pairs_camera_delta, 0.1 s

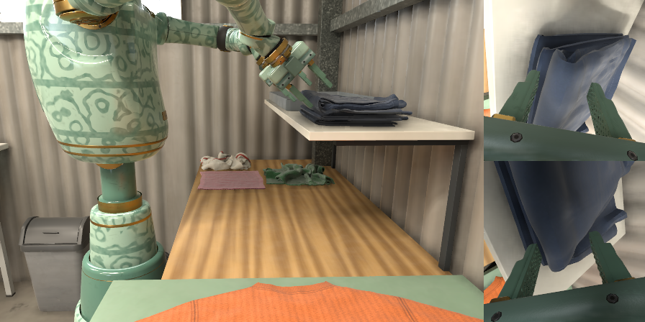R 185 -165 885, 73 64 26, 68 -72 -15, 55. L 175 -212 1087, 72 69 9, 69 -71 -14, 55. Base. Camera 1229, 0 -97 -23

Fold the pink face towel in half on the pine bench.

R: position x=-12 y=+0 z=+0 rotation rx=+0.0 ry=-0.1 rz=+0.5 | L: position x=-12 y=+0 z=+0 rotation rx=+0.0 ry=-0.1 rz=+0.4 | base forward=+0 left=+0 turn_left=+0.0
